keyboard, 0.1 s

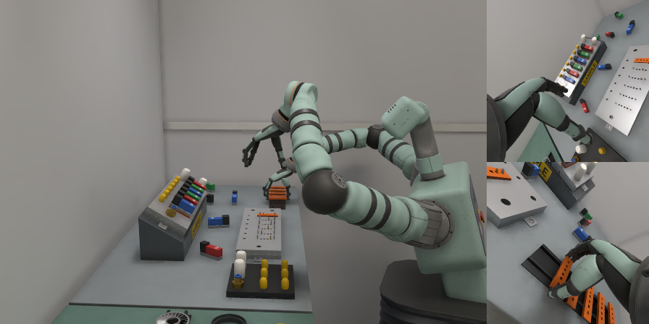R 125 520 1685, 0 100 1, -100 0 7, 63, tips 13 1 105, 18 76 105, 3 77 105. L 57 283 1207, 0 100 0, 91 0 -42, 81, tips 13 10 103, 18 -89 104, 3 -90 105. Base. Camera 549, 0 22 97, 100 0 0

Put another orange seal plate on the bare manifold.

R> a2 r9 s13 x15
